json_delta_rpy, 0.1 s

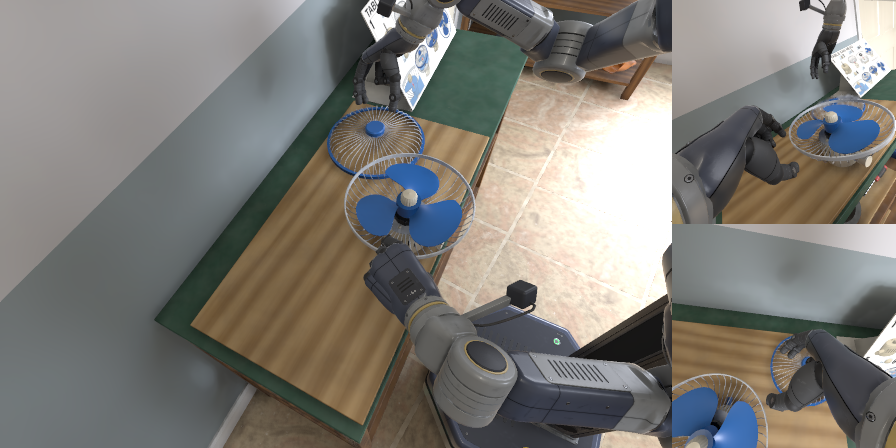R 545 -147 246, -13 44 -89, 93 -26 -26, 68, tips 15 5 124, 24 88 125, 6 89 125, -10 41 65, -21 39 60. L 362 149 212, 27 -48 -84, -82 34 -46, 29, tips 15 -16 124, 15 -77 125, 6 -44 74, -10 -40 66, -21 -39 59. Base. Camera 270 417 757, 34 -44 -83, -87 -48 -10

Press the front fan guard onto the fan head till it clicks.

{"right": {"position": {"x": 5.9, "y": -11.5, "z": -10.3}, "rotation": {"roll": 1.2, "pitch": -2.4, "yaw": -3.0}}, "left": {"position": {"x": 1.3, "y": 7.4, "z": 2.5}, "rotation": {"roll": 0.5, "pitch": -2.9, "yaw": 2.4}, "grip": 0.31}}
